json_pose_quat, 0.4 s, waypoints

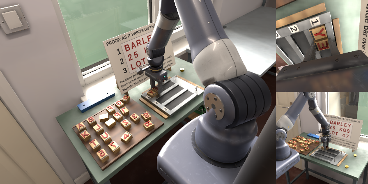R 479 -141 41, 0 0 -100, 100 0 0, 39. Base. Camera -56 364 621, 63 -46 -63, -64 -77 -8
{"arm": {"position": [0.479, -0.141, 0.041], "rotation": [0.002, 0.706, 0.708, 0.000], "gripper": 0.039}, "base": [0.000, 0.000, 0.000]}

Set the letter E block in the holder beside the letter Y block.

{"arm": {"position": [0.479, -0.138, 0.034], "rotation": [0.002, 0.703, 0.711, -0.001], "gripper": 0.054}}
